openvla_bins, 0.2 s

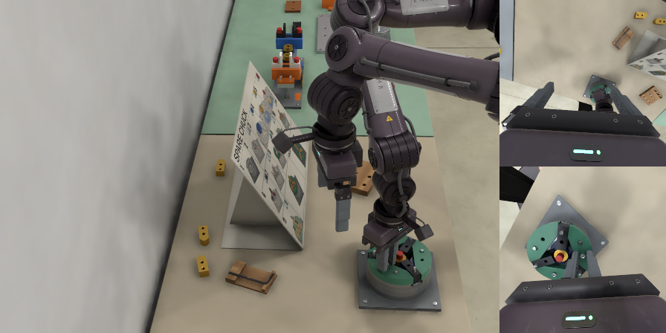R 284 198 1473, 5 79 61, -76 43 -49, 15. L 142 60 1214, 5 79 61, -16 -59 79, 110. Base. Camera 1161, -5 -79 -61

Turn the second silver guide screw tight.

128 128 128 126 92 101 1 128 128 128 128 128 128 255 128 128 128
